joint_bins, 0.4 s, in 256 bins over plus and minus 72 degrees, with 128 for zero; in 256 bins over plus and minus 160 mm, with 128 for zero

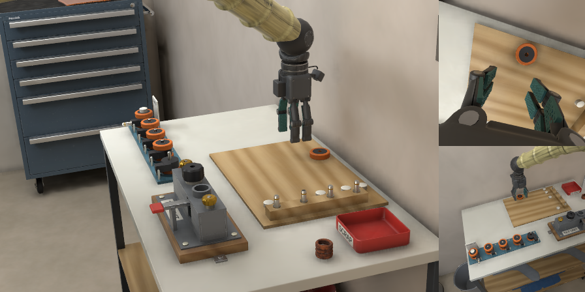R joints 99 11 39 58 -50 -58 32, 952 -111 81, -2 1 -100, -4 -100 -1, 68. Torso joints 810. Camera 311 -1546 686, 28 88 -38, 95 -32 -6

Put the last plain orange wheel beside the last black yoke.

121 125 129 109 131 122 118 156 128
